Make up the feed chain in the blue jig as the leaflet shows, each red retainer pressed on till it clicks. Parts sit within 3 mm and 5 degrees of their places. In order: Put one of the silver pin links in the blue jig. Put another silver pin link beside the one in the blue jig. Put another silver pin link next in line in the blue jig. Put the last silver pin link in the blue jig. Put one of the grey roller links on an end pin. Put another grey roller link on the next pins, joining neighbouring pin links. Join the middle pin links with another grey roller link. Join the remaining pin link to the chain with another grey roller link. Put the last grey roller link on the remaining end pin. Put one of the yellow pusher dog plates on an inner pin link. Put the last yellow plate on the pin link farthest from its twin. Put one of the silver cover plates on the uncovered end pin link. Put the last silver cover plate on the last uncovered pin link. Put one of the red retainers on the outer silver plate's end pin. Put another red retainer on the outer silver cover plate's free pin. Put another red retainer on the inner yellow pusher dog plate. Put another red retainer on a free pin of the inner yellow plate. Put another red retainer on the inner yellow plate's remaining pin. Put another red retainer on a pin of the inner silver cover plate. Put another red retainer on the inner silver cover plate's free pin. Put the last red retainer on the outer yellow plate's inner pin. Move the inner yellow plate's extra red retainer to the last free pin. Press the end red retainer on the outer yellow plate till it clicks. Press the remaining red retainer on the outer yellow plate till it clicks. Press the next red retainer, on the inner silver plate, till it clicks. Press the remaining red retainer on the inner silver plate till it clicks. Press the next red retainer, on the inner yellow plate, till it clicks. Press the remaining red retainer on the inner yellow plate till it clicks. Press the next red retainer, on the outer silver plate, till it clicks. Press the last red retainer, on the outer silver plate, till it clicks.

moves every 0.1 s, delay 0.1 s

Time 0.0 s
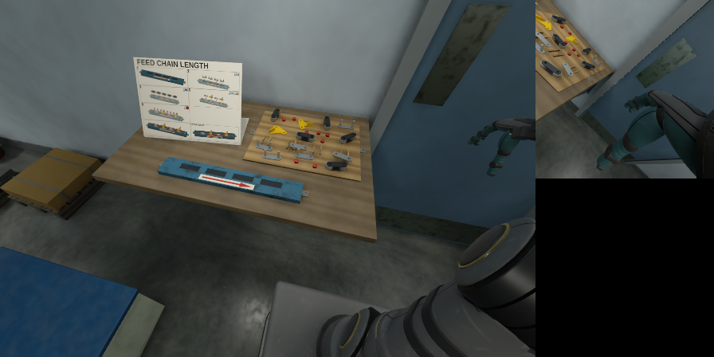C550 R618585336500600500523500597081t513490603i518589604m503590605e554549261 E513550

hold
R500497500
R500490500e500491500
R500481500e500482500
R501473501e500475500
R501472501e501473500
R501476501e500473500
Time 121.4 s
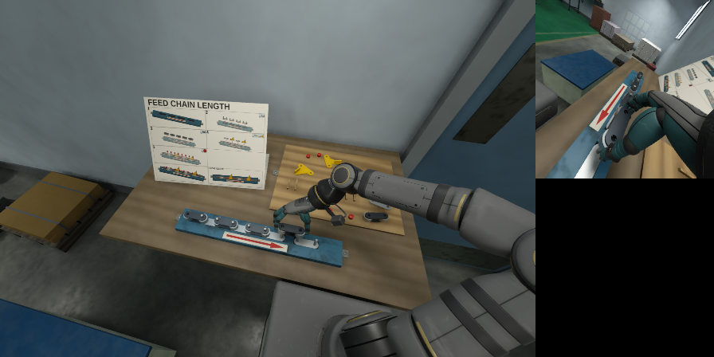C550 R517640321494596474403500525072t513498605i520583605m505581606e587565271 E513550

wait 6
R500501500502500500500
R500503500503500500500
R500505500504500500500
R501506499503500499500
R501506499
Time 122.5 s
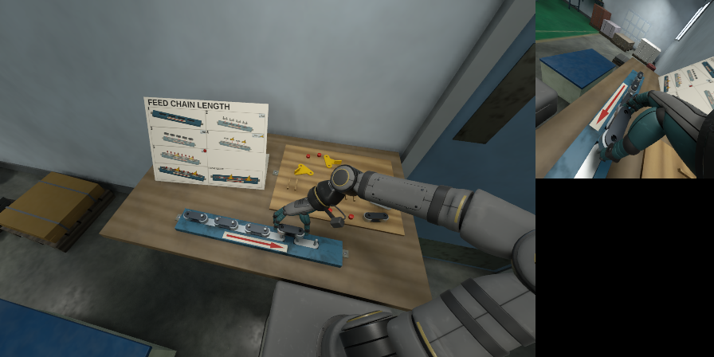C550 R516641321494597476403500525072t513498605i520583605m505581606e588565270 E513550

R501506500
R500506500501500500500
R500507501
R500506500
R500506500
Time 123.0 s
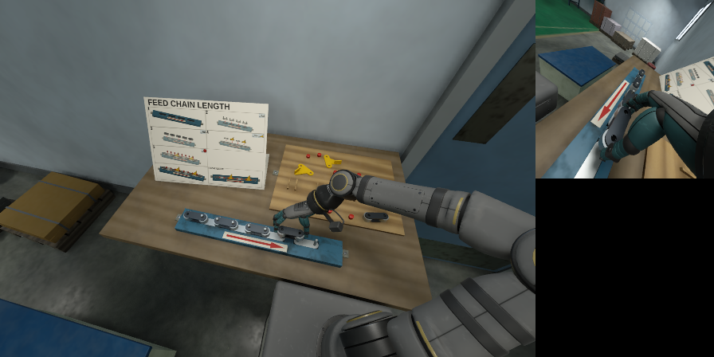C550 R516644321494597478403500525072t513497604i520583605m505581606e588566271 E513550

R500506500
R501507500
R501507500t501516501i497488502m502497500
R501507500
R500506500
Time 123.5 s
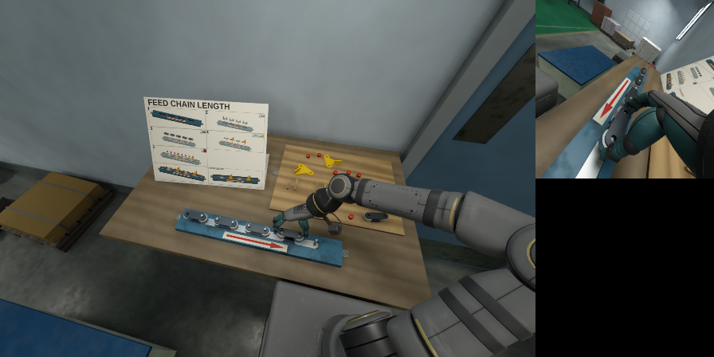C550 R517647321494597478403500525072t513498605i520583605m505581606e588567272 E513550

R500506501
R500505501
R501505501
hold
R500501500
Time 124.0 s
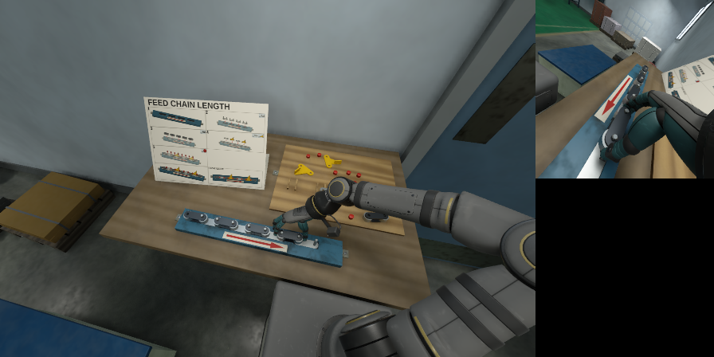C550 R516650321494597478403500525072t513497604i519583605m505581606e588567274 E513550

hold
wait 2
R501500500t500512501i499491501m501497500
R501501500t500504501i500497501m500499500
Rt500499500i500501500m500501500
Rt500499500m500502500
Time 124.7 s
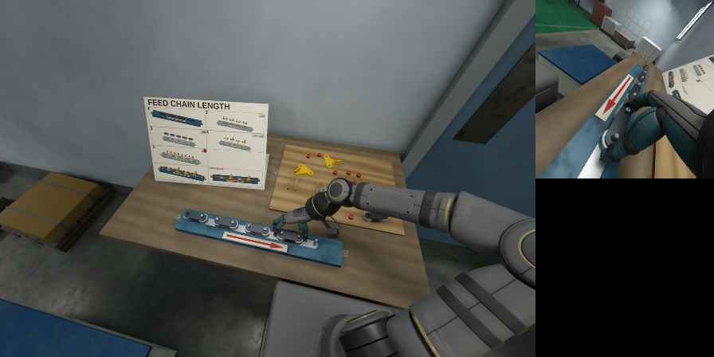C550 R517651321494597479403500525073t512497604i520584605m505582606e588568274 E513550

Rt500499500i499502500m500502500
Rt500498500m500503500
Rt501496500i500503500m500504500
hold
Rt500498500i501501500
R500497500
R500492500
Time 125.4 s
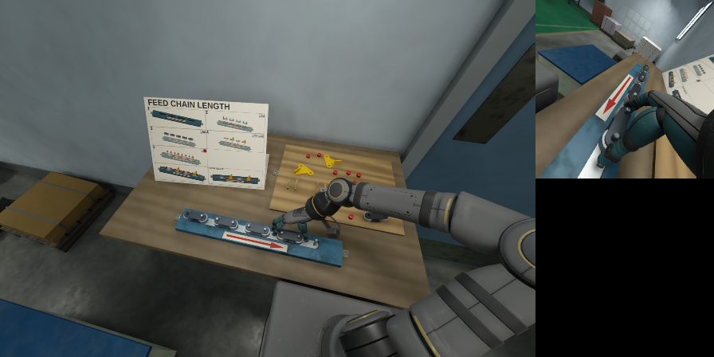C550 R517651321494597479403500525081t513491604i520588605m505587606e588568274 E513550

R502484501500499500500t500498500i500501500m500503500
R504474502499498500500
R512470504499494500500
R522472506498489500500
R535480510497485501500
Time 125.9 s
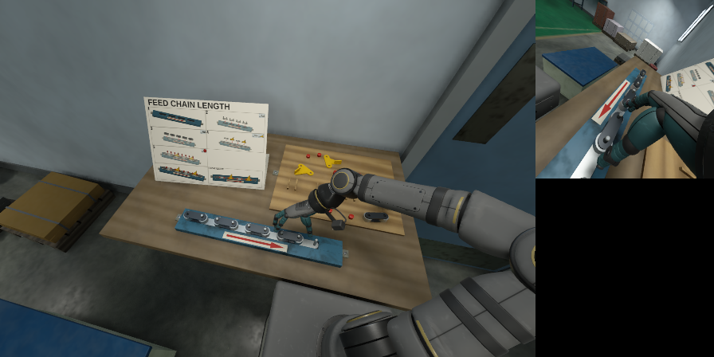C550 R520641322496597478402500519081t513490603i520588605m505590606e589566270 E513550

R548489513497485501500
R557496515497487500500
R563499516
R565500517499496499500
R565500517
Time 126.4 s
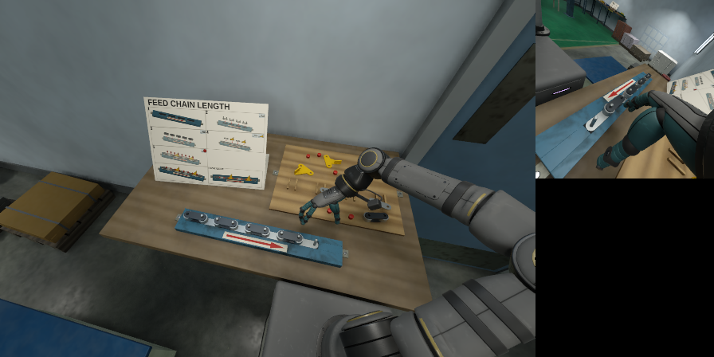C550 R540638327499597474400499503081t513489603i520588605m505590606e593571271 E513550

R566501517
R565501517
R566502517e509519507
R565504517
R562512516
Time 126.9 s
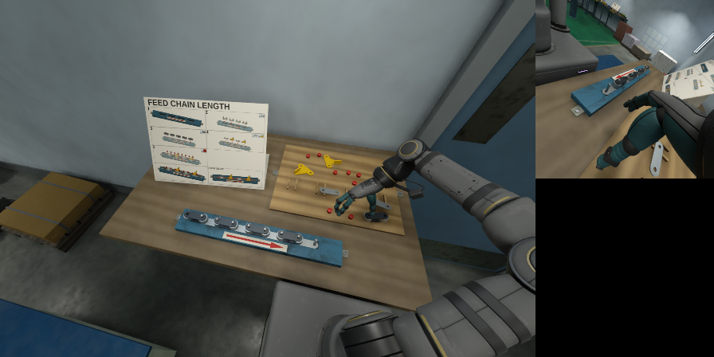C550 R567638334499597474400499503081t513489603i520588605m505590606e597577271 E513550

R556521515
R544526512
R531524509
R519517505
R509509502
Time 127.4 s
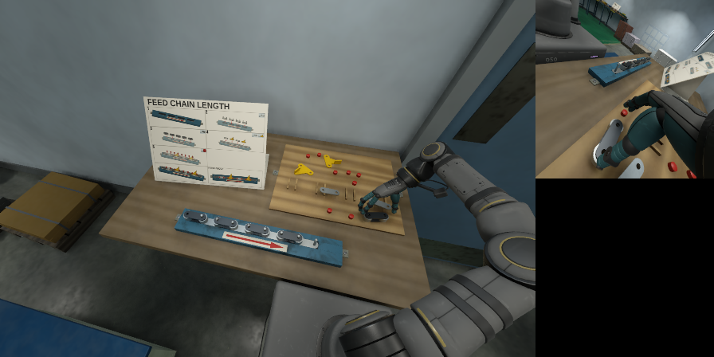C550 R586646339499596474400499503081t513489603i520588605m505590606e600587277 E513550

hold
R501501500
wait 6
R499500501
hold
hold
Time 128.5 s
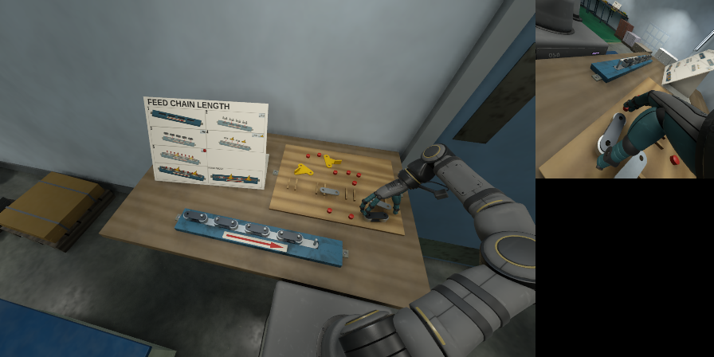C550 R588648339499597474400500503081t513489603i520588605m505590606e600589278 E513550

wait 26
R500502500
R500506500
R500511500500499500500
R500515500
R500514500
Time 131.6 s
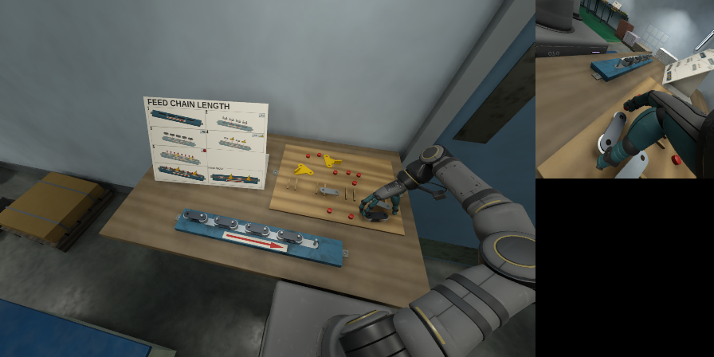C550 R588649339499597474400500503081t513489603i520588605m505590606e600589279 E513550

R500511500t500508502i500497501m500497500
R500506500t500510502i500491501m500491500
R500503500t500509501i500488500m500488499
Rt500504500i500499500m500489499
Rt500506501i500502499m500503500
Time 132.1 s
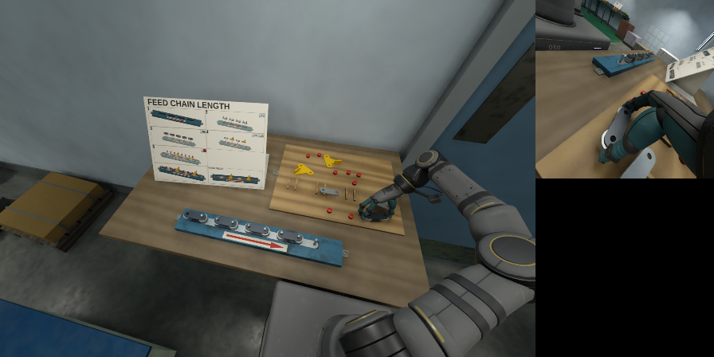C550 R588654339499597474400500502075t513495604i520583606m505582605e600591279 E513550

Rt500513502i499501501m500503501
Rt500516502i499495502m500500501
Rt500513502i499493502m500496501
Rt500513501i499489502m500493500
R500501500
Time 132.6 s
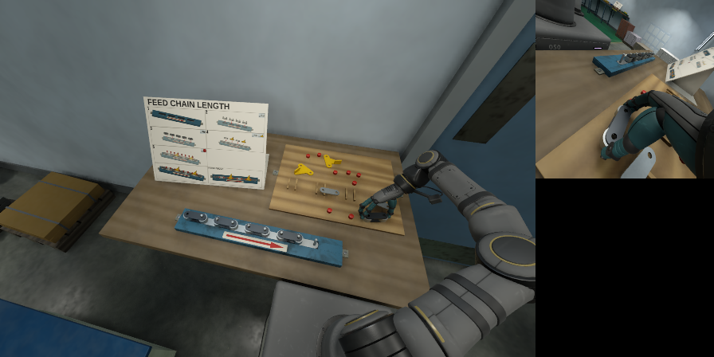C550 R588654339500597474400500502073t513499605i520586605m505583606e600591280 E513550

hold
hold
R496496498
R490490495
R480479489
R469470484e499476479
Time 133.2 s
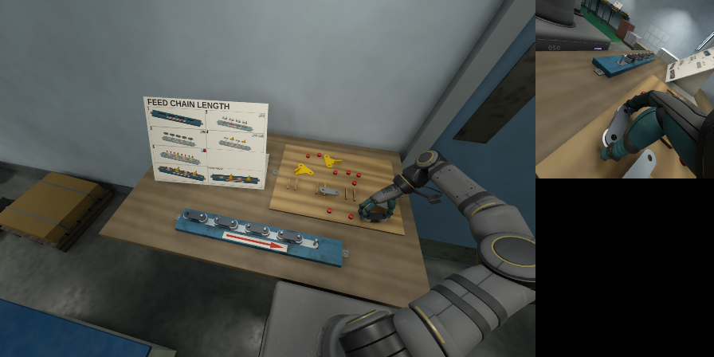C550 R587653339500597474400500502072t512499605i520585605m505581606e600590279 E513550

R458465478
R450468474t502514501m501496500
R445476471
R443486470499502501500
R442493470499506501500
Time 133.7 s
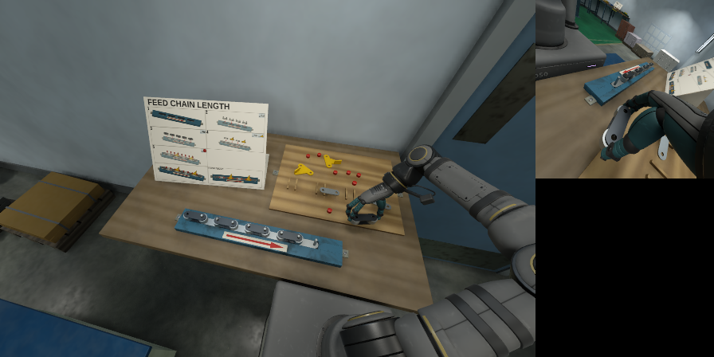C550 R567640329500597474400501502072t513499605i520585605m505581606e598576267 E513550

R444497471499510501500
R449499473500514501500
R457499477500516501500e492485473
R468499482500515501500
R478499488499511501500
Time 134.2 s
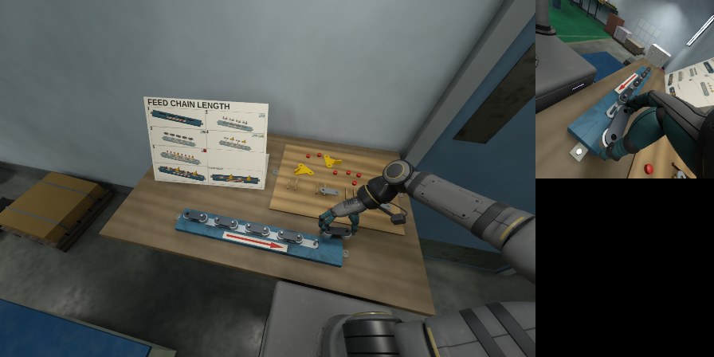C550 R546640318496597475402501518072t513499605i520585605m505581606e594568256 E513550

R488499494499507501500
hold
hold
hold
hold
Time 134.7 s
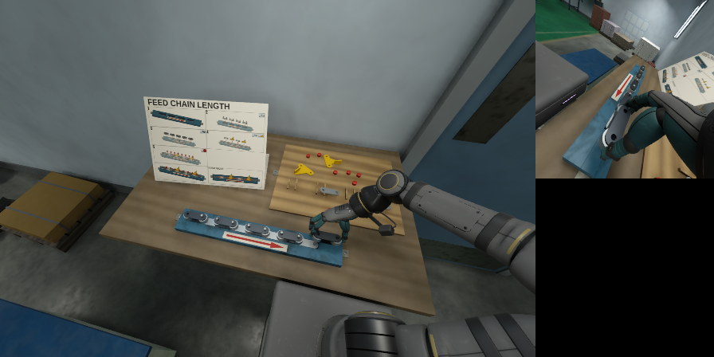C550 R541639315493596474403500526072t513499605i520585605m505581606e593567254 E513550

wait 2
R501500500501500500500
R501502500502500499500
R501504500
R501505500502500499500
R501506500t502513501i498490502
R501506500
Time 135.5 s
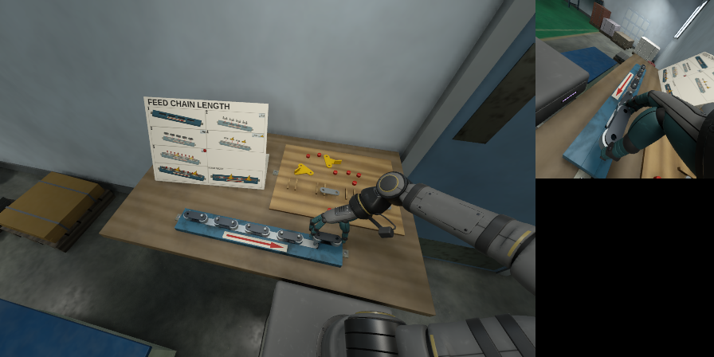C550 R542641315494597476403500526072t513499605i520585605m505581606e593567254 E513550

R500507500
R500507500
R501507501
R501506501
R501506501
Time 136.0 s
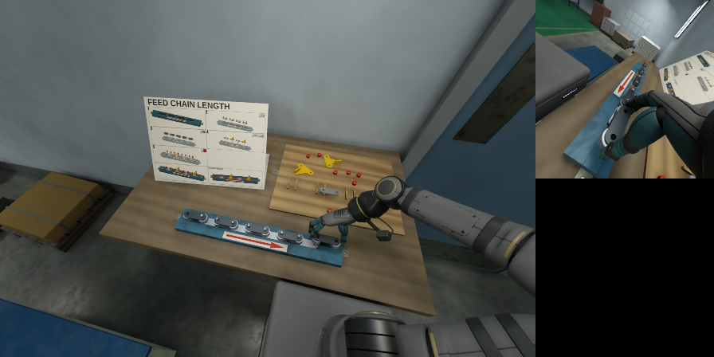C550 R542644315494597477403500526072t514499605i520585605m505581606e594568254 E513550

R500506500
R500507500
R500507500
R501507501
R501506501
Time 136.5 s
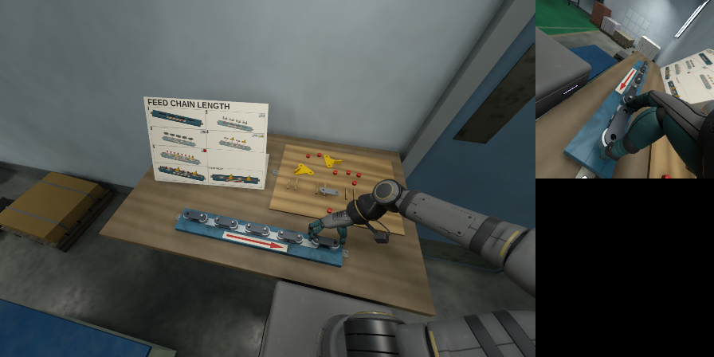C550 R542647315494597477403500526072t514498605i520585605m505581606e594569256 E513550

R501506500
R500505500t500513501
R500504500
hold
hold
